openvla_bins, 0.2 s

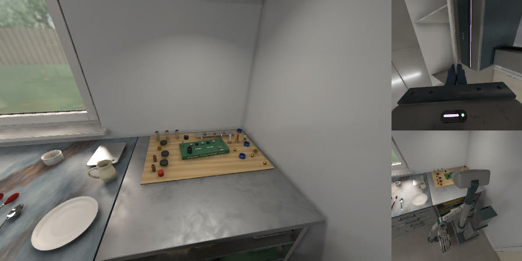R -310 996 419, 49 73 48, 86 -50 -13, 3. Base. Camera 1482, 0 -88 -48

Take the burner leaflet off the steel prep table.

128 141 135 128 128 128 0 128 128 128
